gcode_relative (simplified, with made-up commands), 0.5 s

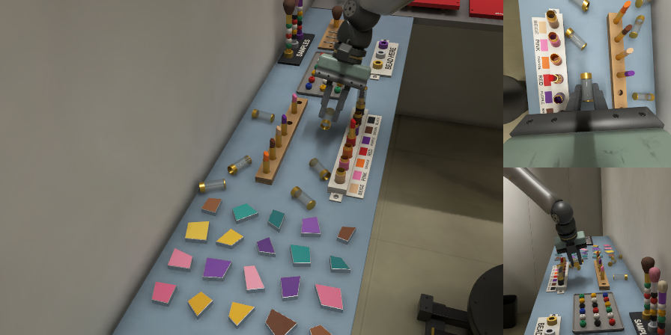R 649 84 70, 16 40 -90, 98 1 18, 20. Base. Camera 500 1000 689, 26 -72 -64, -95 -32 -3

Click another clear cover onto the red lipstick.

G91 G1 X-30.6 Y14.5 Z44.8 A-38.5 B-18.5 C26.6 S0.0
